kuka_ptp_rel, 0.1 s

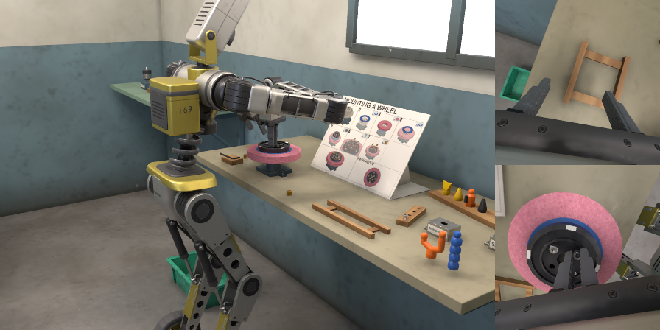R joints 79 23 -82 125 -97 99 164, 296 -39 121, 1 -1 -100, -90 -43 0, 10. L joints 82 69 -97 133 -132 73 77, 416 253 95, 50 5 -87, 9 -100 0, 82. Torso joints 409. Base. Camera -749 -1562 619, 50 81 -30, 85 -52 0

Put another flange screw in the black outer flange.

R: PTP_REL {A1 0.42, A2 0.11, A3 -0.30, A4 0.14, A5 0.19, A6 -0.42, A7 -12.56}
R: GRIP(25.5)
